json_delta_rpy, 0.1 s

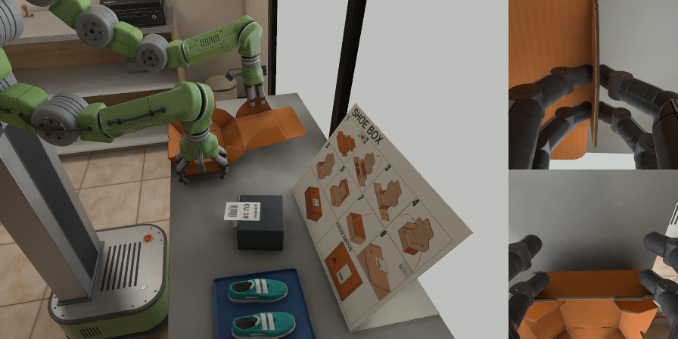R 456 -236 92, -1 25 -97, -100 -2 0, 84, tips 18 -50 147, 18 50 146, -18 50 147, -18 -50 147. L 665 111 94, 9 0 -100, -3 100 0, 0, tips 18 7 145, 18 -6 146, -18 -6 146, -18 7 146. Base. Camera 483 -938 658, 12 77 -63, 98 -18 -2

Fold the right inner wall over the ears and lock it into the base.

{"right": {"position": {"x": -1.0, "y": 1.8, "z": 1.3}, "grip": 0.68, "index": {"index_x": 0.0, "index_y": 1.6, "index_z": 0.0}, "middle": {"middle_x": 0.0, "middle_y": 1.6, "middle_z": 0.0}, "ring": {"ring_x": 0.0, "ring_y": -1.6, "ring_z": 0.0}}}
